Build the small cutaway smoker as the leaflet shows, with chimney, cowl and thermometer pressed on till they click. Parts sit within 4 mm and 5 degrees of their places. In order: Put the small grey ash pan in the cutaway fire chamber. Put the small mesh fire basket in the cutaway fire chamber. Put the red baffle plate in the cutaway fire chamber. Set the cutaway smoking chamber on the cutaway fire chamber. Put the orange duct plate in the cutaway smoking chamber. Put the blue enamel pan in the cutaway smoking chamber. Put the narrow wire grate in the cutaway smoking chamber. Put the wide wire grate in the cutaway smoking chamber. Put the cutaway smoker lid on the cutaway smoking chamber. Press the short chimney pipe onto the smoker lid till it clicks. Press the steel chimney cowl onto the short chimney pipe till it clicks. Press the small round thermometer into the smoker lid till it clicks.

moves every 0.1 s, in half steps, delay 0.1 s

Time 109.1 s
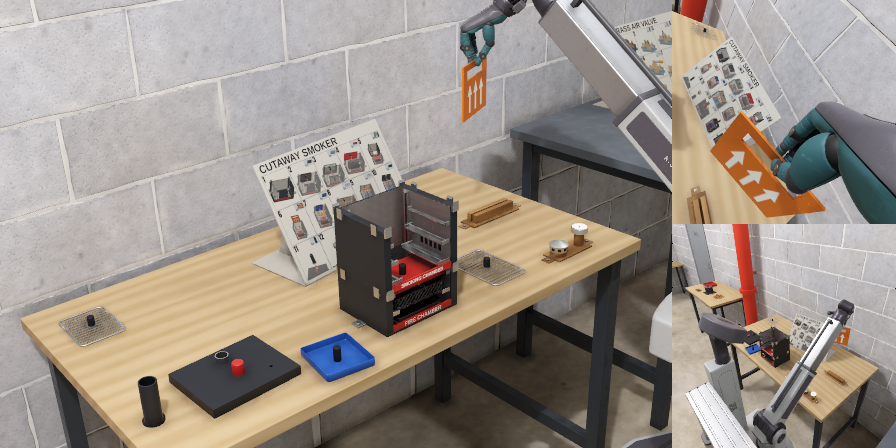C525 R576640767494600501403494524000t516540621i520556621m504552623r487549620l472550606e620606748

B487531490
B486535489
B484538487
B483541486
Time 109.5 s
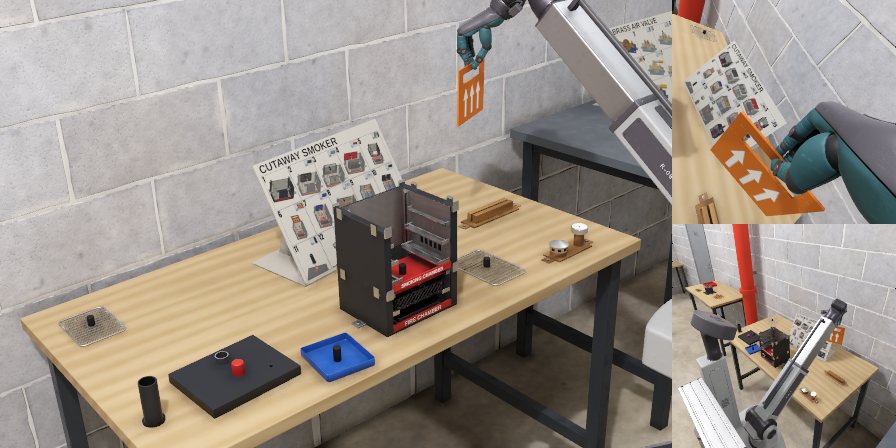C525 R573640759494600502404494526000t516540621i520556621m504552623r487549620l472550606e616606738

B481545485
B480548484
B479551483
B479553482
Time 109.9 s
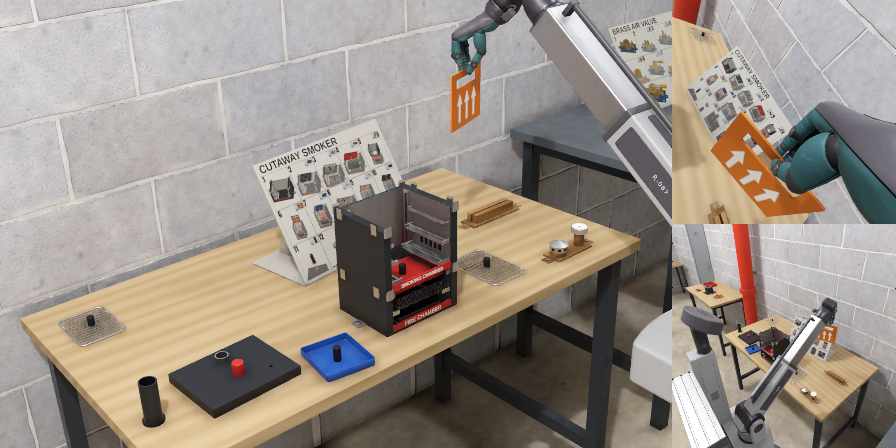C525 R568640747494600502405494531000t516540621i520556621m504552623r487549620l472550606e610606725

B478555482
B477557481
B476558481
B475559480
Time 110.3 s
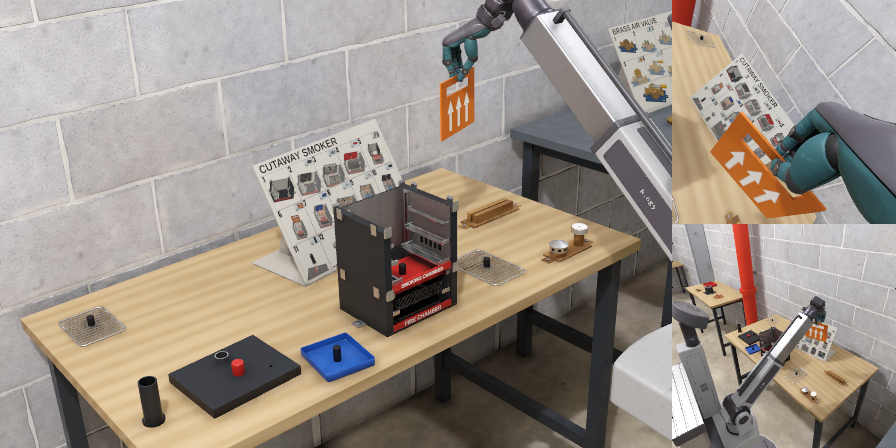C525 R561640734494600502407494536000t516540621i520556621m504552623r487549620l472550606e602606709

B475561480
B475562480
B475562480
B475562479
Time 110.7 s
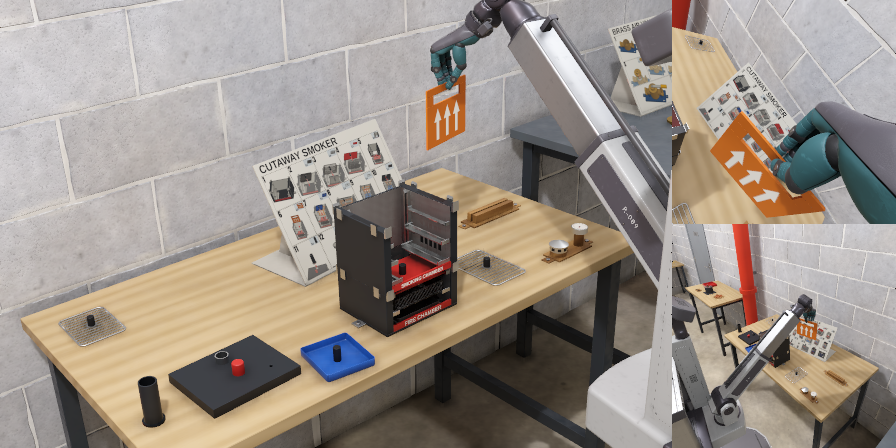C525 R552640719494600503409494541000t516540621i520556621m504552623r487549620l472550606e592606692

B475561479
B475561480
B476560480
B477558481
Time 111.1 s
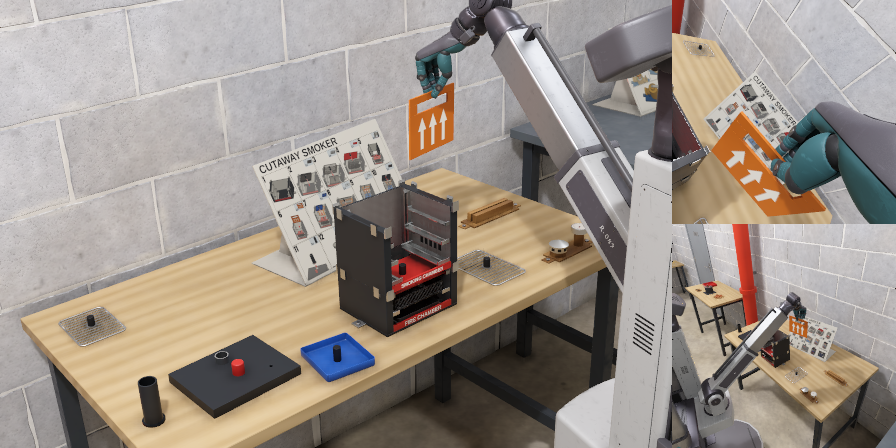C525 R543640704494600503412494546000t516540621i520556621m504552623r487549620l472550606e581606675

B477557481
B477555481
R501498501 B478553482
B479551483
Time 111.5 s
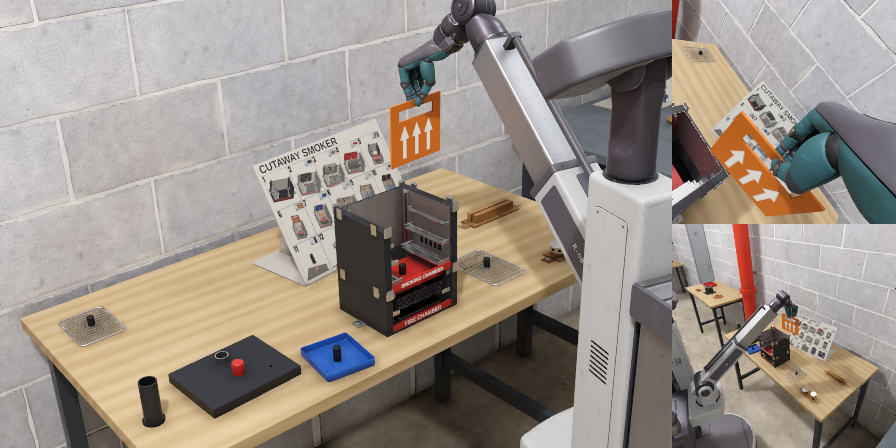C525 R533640691495600503414494551000t516540621i520556621m504552623r487549620l472550606e570606660

B480548484
B481545485
B483542486
B484538487
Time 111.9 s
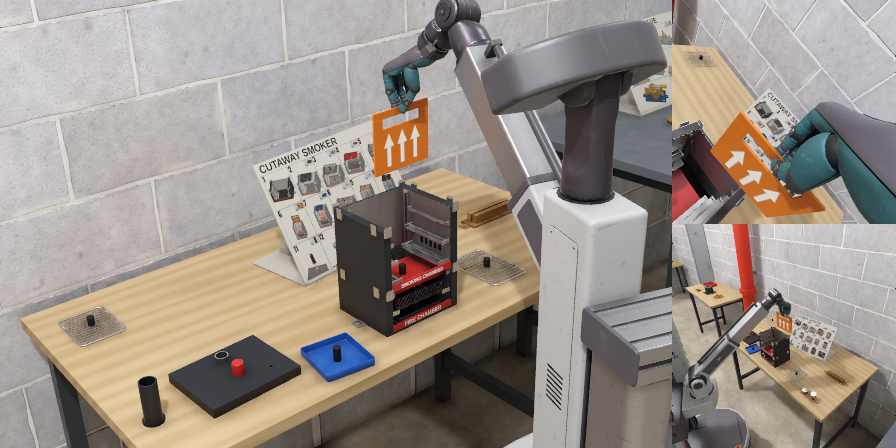C525 R525640680495600504417494555000t516540621i520556621m504552623r487549620l472550606e559606648

B485535488
B487532490
B489528491
B490524492
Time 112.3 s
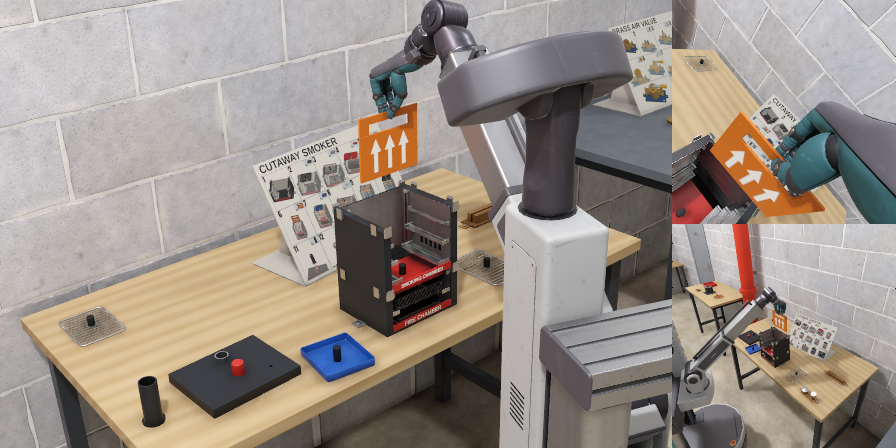C525 R518640673495600504419494558000t516540621i520556621m504552623r487549620l472550606e552606639

B492519493
B494515495
B495511497
B497507498
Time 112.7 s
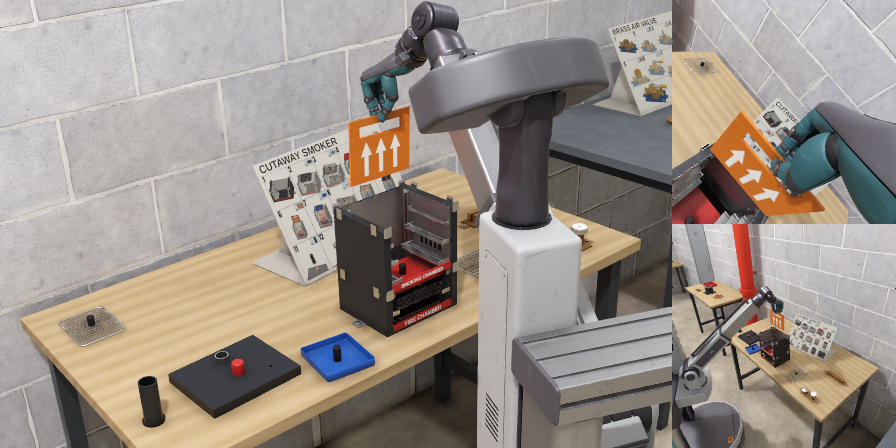C525 R514640669495600504420494560000t516540621i520556621m504552623r487549620l472550606e547606634

hold
hold
hold
hold
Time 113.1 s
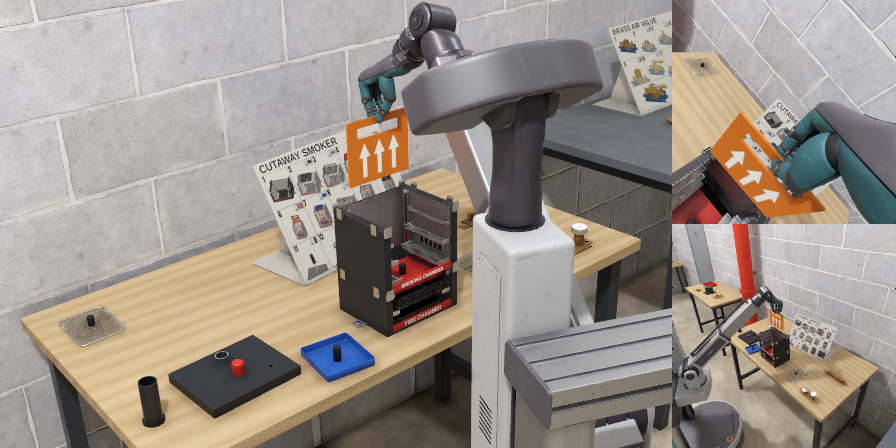C525 R513640668495600504420494560000t516540621i520556621m504552623r487549620l472550606e546606633

R500520506
R499542510501502499500
R498554514503502497500
R498548511503502497500
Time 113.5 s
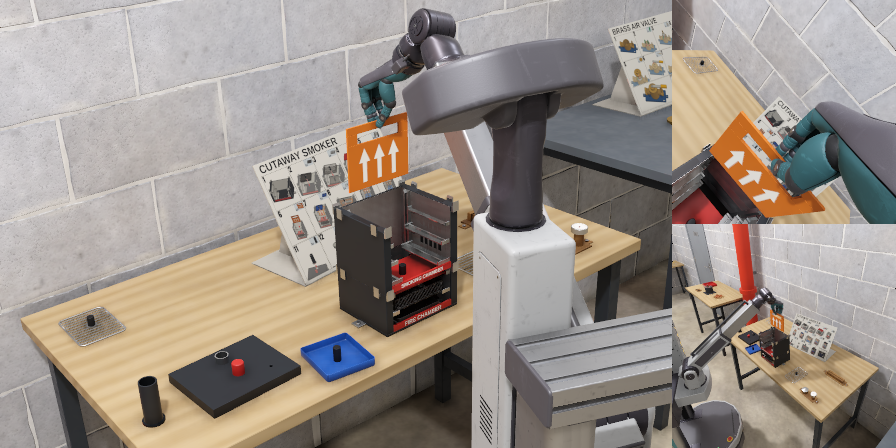C525 R513644669495600504420494560000t516540621i520556621m504552623r487549620l472550606e546610633

R499530507
hold
hold
hold
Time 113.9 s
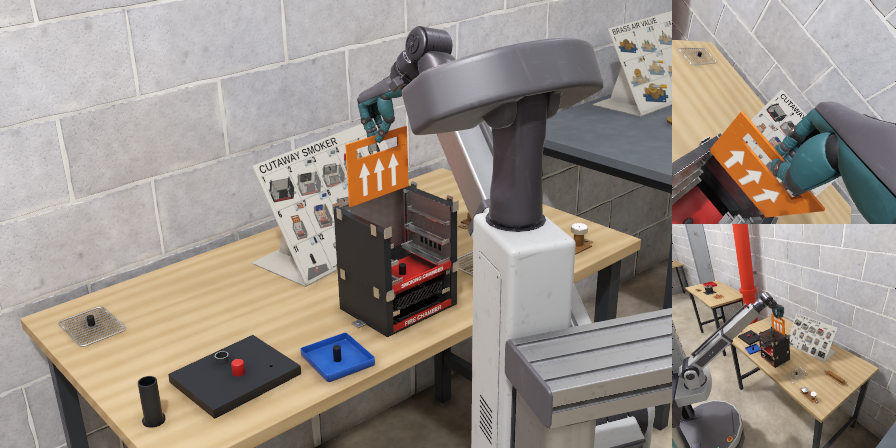C525 R513651670497600505421494561000t516540621i520556621m504552623r487549620l472550606e545616634

hold
R497500500504500496500
R494502497507500493500
R494508497505500494500
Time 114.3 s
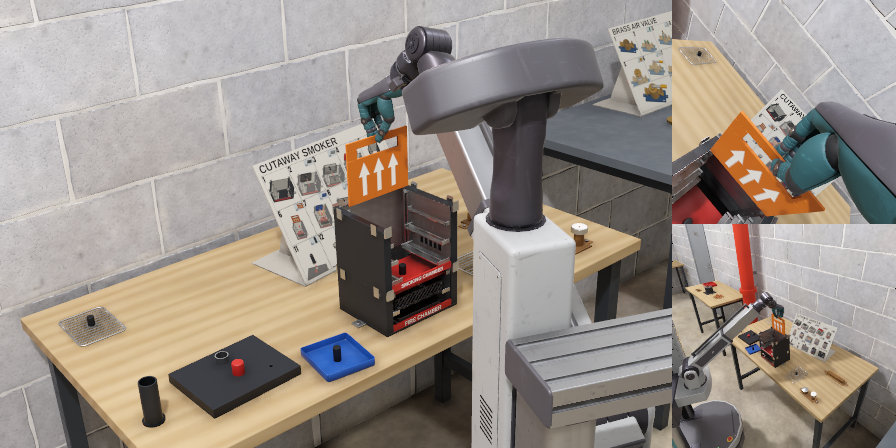C525 R512651670498600506421494561000t516540621i520556621m504552623r487549620l472550606e544616633

R497512500
R499514499
R499510499
R499510499
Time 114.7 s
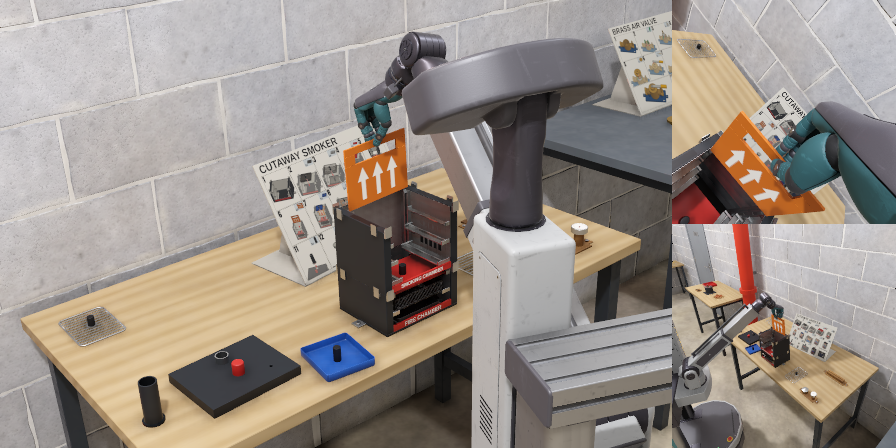C525 R511653670501600509421495561000t516540621i520556621m504552623r487549620l472550606e542618631

R500514500
R503520503499500501500
R507522507496500504500
R510528509495500506500
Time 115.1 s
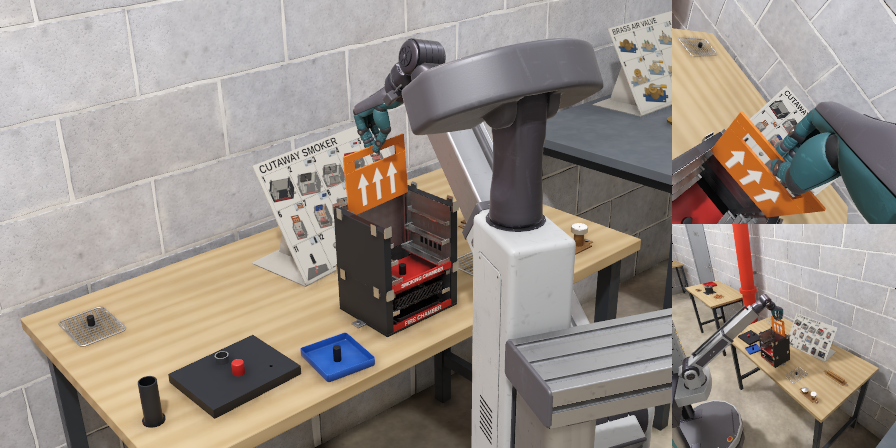C525 R511657669500600509421495561000t516540621i520556621m504552623r487549620l472550606e542621631

R510534509495500506500
R506540505
R504540501
R501544501
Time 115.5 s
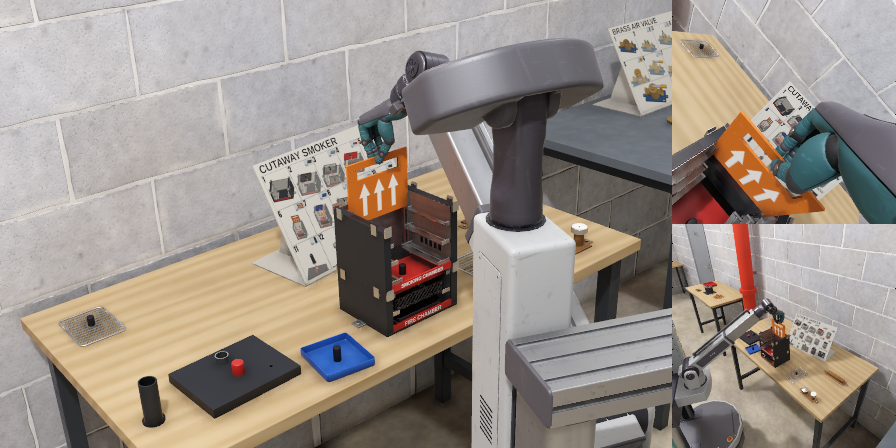C525 R512664671497600505421494561000t516540621i520556621m504552623r487549620l472550606e545628633

R501546501
R501546501
R501546501
R501546501
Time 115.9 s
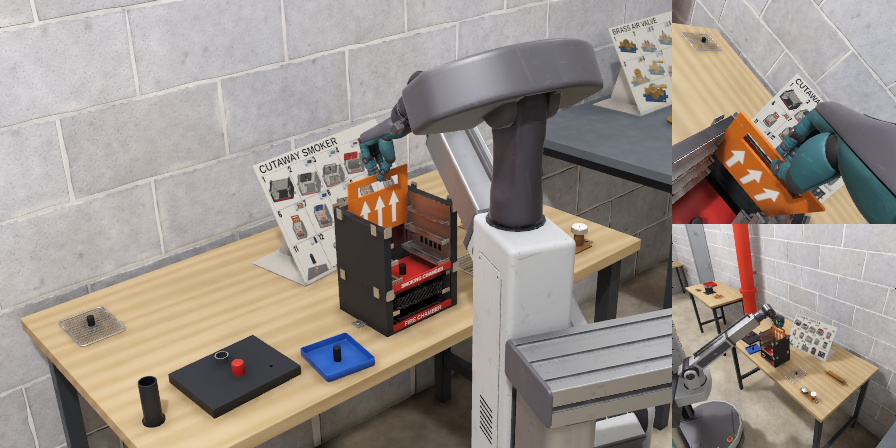C525 R512674670497600505421494561000t516540621i520556621m504552623r487549620l472550606e545636633

R501546501
R501542501
R501536501
R501530501
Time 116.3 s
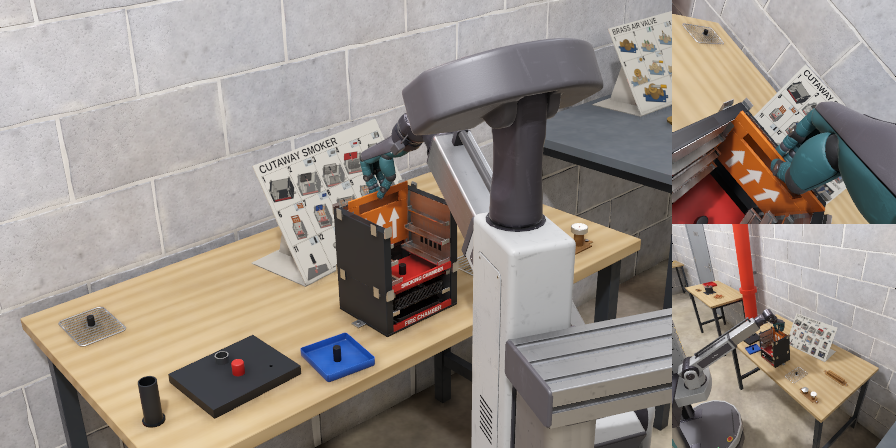C525 R512683671497600505421494561000t516540621i520556621m504552623r487549620l472550606e545645632

R501520501
R501508501
hold
hold
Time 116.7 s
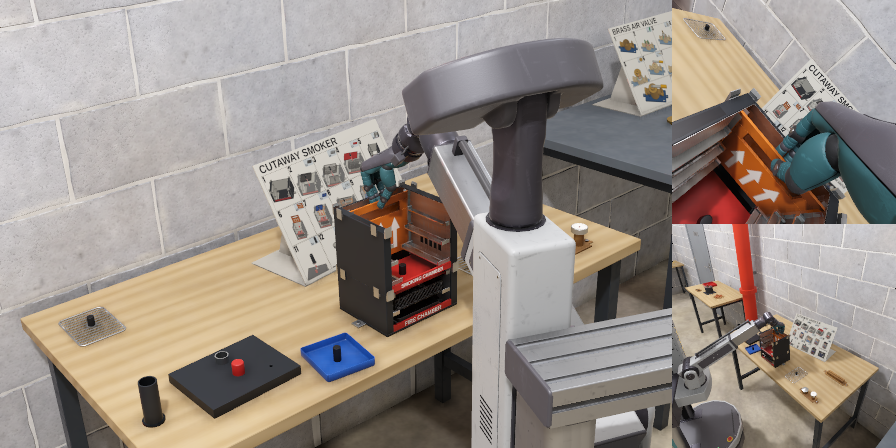C525 R512688671497600505421494561000t516540621i520556621m504552623r487549620l472550606e545649632

R501502501t502511495i500493498m500496498
Rt501500500i500501500m500501500
Rt500499500r500501500l500501500
Rm500501500
Rt499500500i500501500m500501500r500502500l500502500
Rt500499500m500501500r500502500l500502501
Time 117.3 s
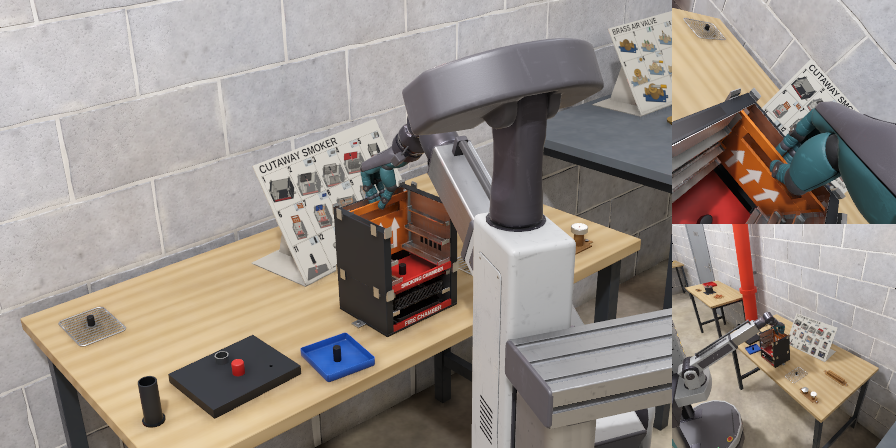C525 R512688671497600505421494561002t516538622i520557621m504553623r487550620l472551606e545649632

Rt500495500i500505501m500505500r500506500l499505501
Rt499492500i500508501m500511500r500510500l501508501
Rt499494500m500512500l500514501
Rm500513500r500506500l501509500
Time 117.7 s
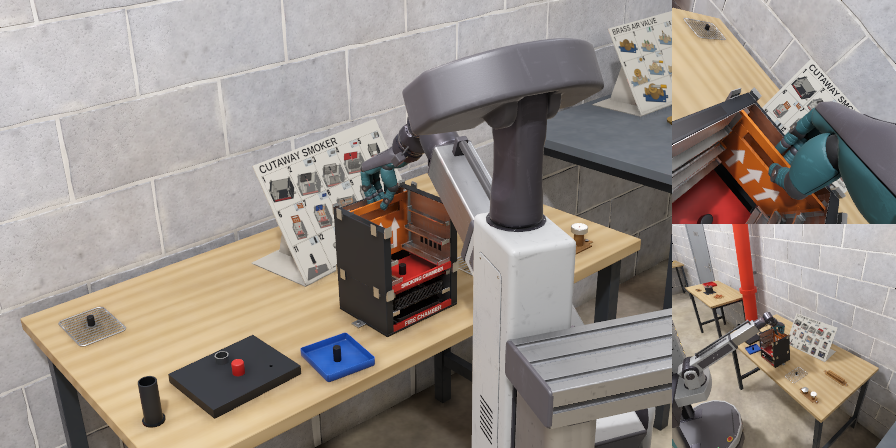C525 R513688670497600505421494561013t515533622i520564622m504556622r487557619l472558608e545649632

Ri501500500m500512501r500507500
Rm500511502r500507500l500501500
R497490503i500498500m499510503r500507500l500501500
R497466503r500507501
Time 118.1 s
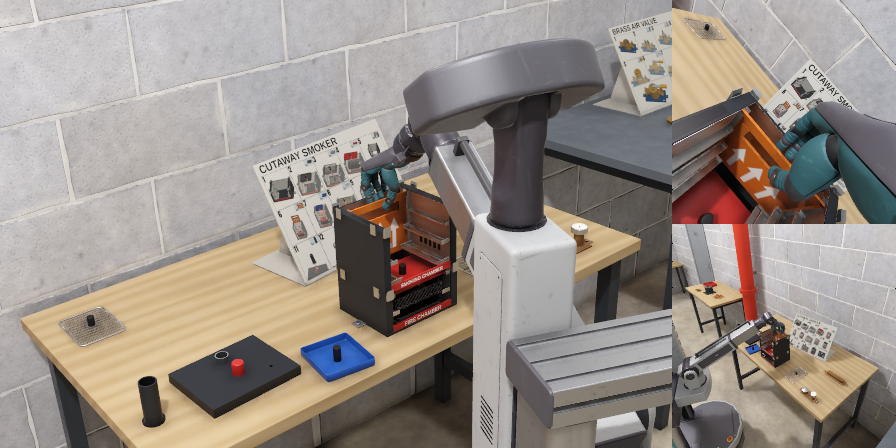C525 R513688670497600506421494561018t515531622i521565622m504563620r488562618l472566608e545649632

R499446504t500501500m499508503
R500434503m500501501r500500501
R501446501m500495500r500497500
R501472501m500493499
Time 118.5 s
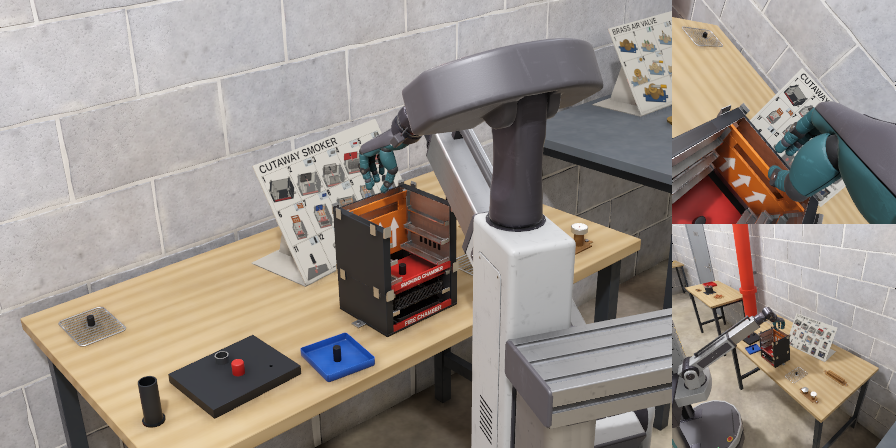C525 R512676670497600506421494561020t515532622i521564623m504570623r488567620l472566608e545641632

hold
hold
hold
Rt500495501i500506501m501497499r500499500
Rt500483503i499519501m501490494r500490495l501496499
